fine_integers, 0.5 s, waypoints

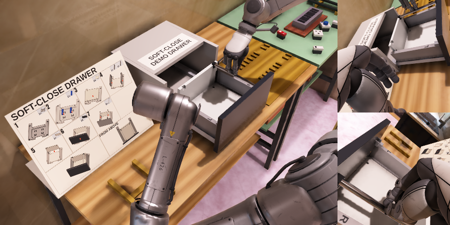R 560 -246 175, 1 0 -100, 1 100 0, 0, tips 18 46 134, 26 56 136, 7 52 134, -11 45 64. L 503 194 263, 0 0 -100, -56 83 0, 46, tips 13 -20 134, 25 -82 136, 6 -82 135, -11 -82 131. Base. Camera 66 667 976, 47 -52 -71, -74 -67 0
55984,-24590,17507,152,31352,51,0,1784,4627,13406,2580,5593,13557,668,5224,13373,-1075,4459,6433,50306,19385,26274,-9275,30007,-72,4606,1348,-1970,13428,2470,-8198,13561,632,-8195,13534,-1118,-8235,13131,0,0,0

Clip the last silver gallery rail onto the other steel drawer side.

56850,-28080,20254,1671,31346,45,2500,1484,3029,13405,2598,7155,13575,667,7143,13517,-1075,4359,7055,50313,19318,26226,-9273,30008,-58,4611,1377,-1946,13432,2472,-8235,13559,635,-8191,13538,-1121,-8221,13128,-8,8,1
